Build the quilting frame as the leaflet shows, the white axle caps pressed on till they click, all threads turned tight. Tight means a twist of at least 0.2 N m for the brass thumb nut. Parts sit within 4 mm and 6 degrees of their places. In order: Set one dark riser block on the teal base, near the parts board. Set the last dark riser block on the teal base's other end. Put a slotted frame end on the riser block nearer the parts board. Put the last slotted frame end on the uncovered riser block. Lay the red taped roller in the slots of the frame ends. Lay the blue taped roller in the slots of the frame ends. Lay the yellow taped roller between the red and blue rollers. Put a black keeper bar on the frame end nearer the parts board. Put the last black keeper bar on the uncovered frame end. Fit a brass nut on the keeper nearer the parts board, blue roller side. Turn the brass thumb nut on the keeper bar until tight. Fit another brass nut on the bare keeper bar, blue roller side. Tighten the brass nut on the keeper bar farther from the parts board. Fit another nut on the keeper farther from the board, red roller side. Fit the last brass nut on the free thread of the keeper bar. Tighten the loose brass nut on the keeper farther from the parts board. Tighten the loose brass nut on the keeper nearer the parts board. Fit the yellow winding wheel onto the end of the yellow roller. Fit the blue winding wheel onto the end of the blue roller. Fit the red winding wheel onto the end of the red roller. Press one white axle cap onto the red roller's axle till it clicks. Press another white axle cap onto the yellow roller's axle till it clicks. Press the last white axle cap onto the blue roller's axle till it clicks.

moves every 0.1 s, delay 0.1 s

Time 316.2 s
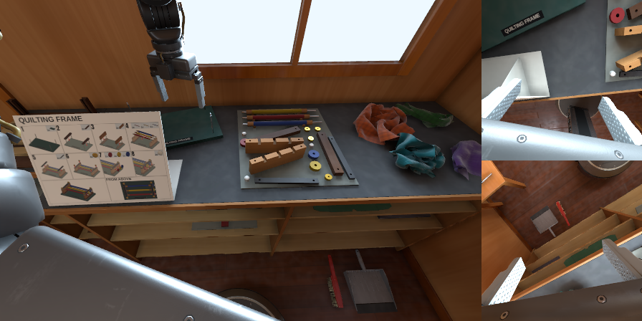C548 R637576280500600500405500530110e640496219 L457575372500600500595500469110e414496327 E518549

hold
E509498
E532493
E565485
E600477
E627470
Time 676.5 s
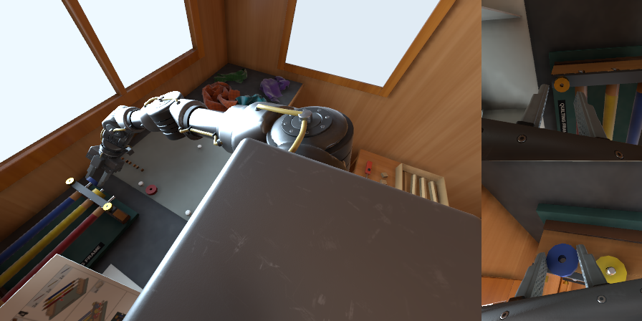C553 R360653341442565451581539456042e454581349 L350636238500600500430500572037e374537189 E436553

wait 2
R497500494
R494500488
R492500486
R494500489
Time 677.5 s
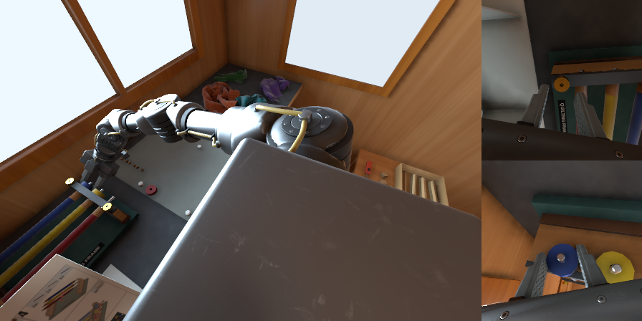C553 R357653337442565451581539456042e453581347 L350636238500600500430500572037e374537189 E436553

R499500498500500500508
hold
hold
hold
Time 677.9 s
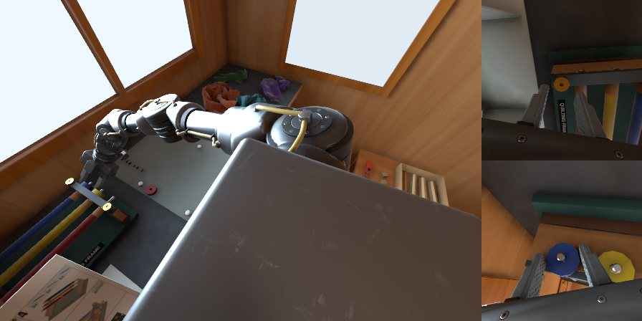C553 R357653336442565451581539456050e453582347 L350636238500600500430500572037e374537189 E436553

hold
hold
hold
R506494504
R512486510
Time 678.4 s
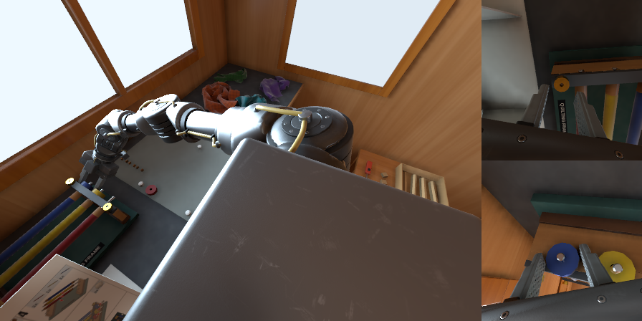C553 R357653336442565451581539456050e453582347 L350636238500600500430500572037e374537189 E436553

R522476519502500500500e531484541
R530470521505499500500
R532474517510498500500
R528483508515497500508
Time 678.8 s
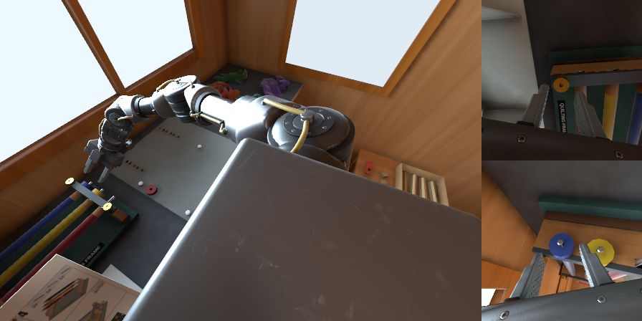C553 R367643343442569456581542459050e467574364 L350635238500600500431500572037e374536189 E436553

R522493500519497499500
R518499497520496499500
R517502496520496498500
R518504497520496498500
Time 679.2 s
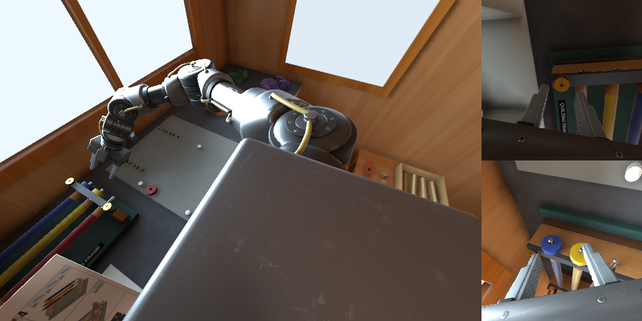C553 R376642343445579473583550476058e473569370 L350636238500600500430500572037e374536189 E436553

R518504497520496498500
R519506497520496497500
R518506497520496497500
R517506497520496496500
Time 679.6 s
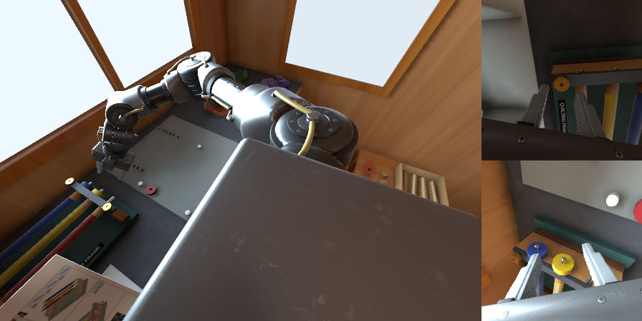C553 R382643342448585490585551492058e473566371 L350635238500600500430500572037e374536189 E436553

R517506497520495496500
R517506497520495495500
R519507497519496495500
R518507496519496495500e480494486
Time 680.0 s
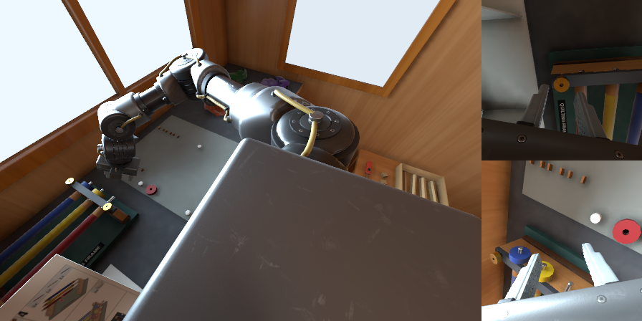C553 R389646341453588511588546511058e470564369 L350636238500600500430500572037e374536189 E436553

R519507497519496494500e477494482
R518508497520496493500
R518508497519496493500
R518510496519495493500e470498471
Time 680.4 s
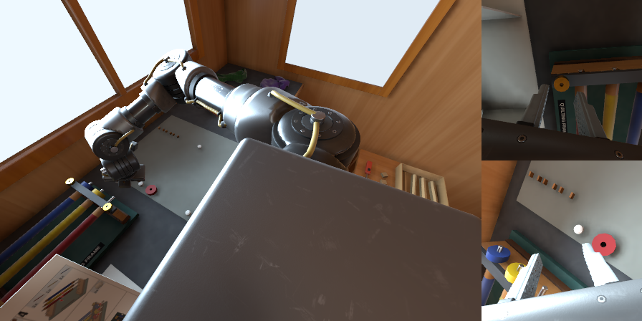C553 R396649340459585531590534527058e461562363 L350636238500600500430500572037e374537189 E436553

R519512497519496492500e465494464
R519515497519496492500e462494455
R519522496519497492500e463504450
R518528496518497492500e466512445
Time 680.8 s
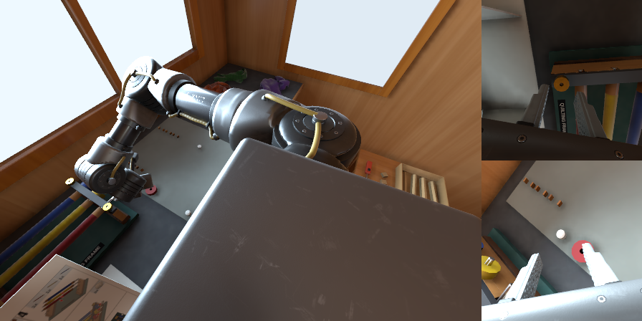C553 R404656339465578552591514540058e445561345 L350636238500600500430500572037e374537189 E436553

R515529497515498493500e474518450
R510522499511499495500e484517464
R506513499506500497500
hold
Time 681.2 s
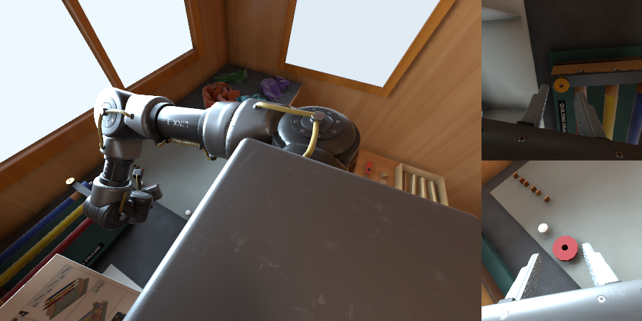C553 R409664338469570564590501543058e438567330 L350636238500600500430500572037e374537189 E436553

hold
hold
hold
R499504503
R498508507
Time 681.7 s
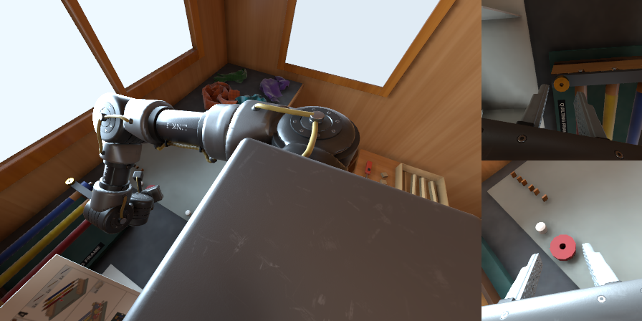C553 R409665338469570564590500543058e438568329 L350636238500600500431500572037e374537189 E436553

R496512512
R494514514
R495513513
R497510509e506508508
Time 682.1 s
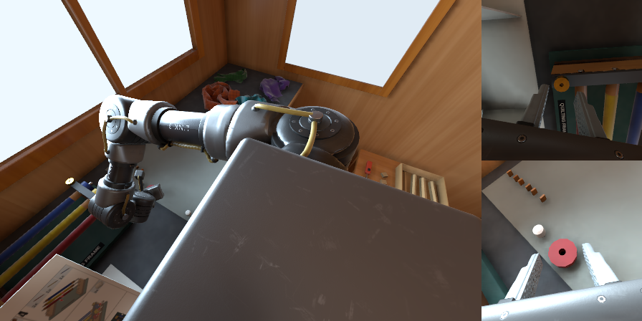C553 R407669342469570564590500543058e439570331 L350636238500600500430500572037e374537189 E436553

R498505504e505505508
hold
hold
hold
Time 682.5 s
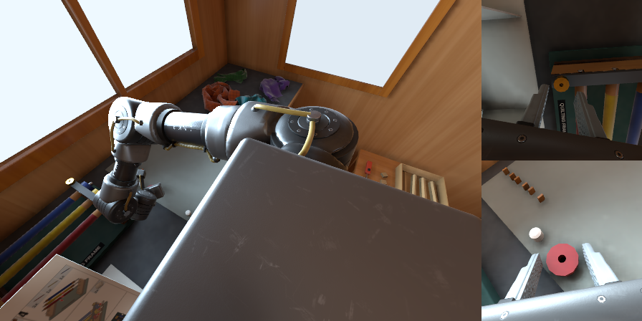C553 R406672344469571564590500543058e441573333 L350636238500600500430500572037e374537189 E436553

R500500500500500500460
R500500500500500500460
R500500500500500500460
hold
R501500500500500500460
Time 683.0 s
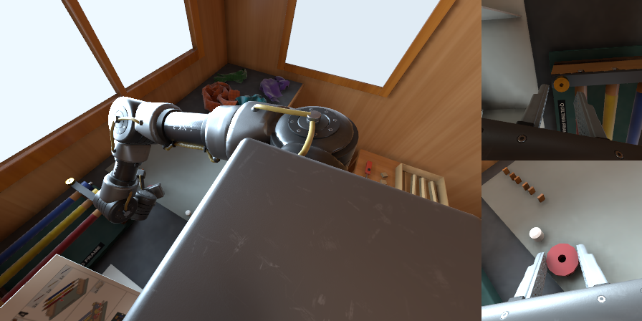C553 R406672344469571564590500543041e441573333 L350636238500600500430500572037e374537189 E436553

R501500500500500500490
R500500500500500500490
R500500500500500500490
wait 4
R500491499498500500500
R499482499496501501500
R497476498491502504500
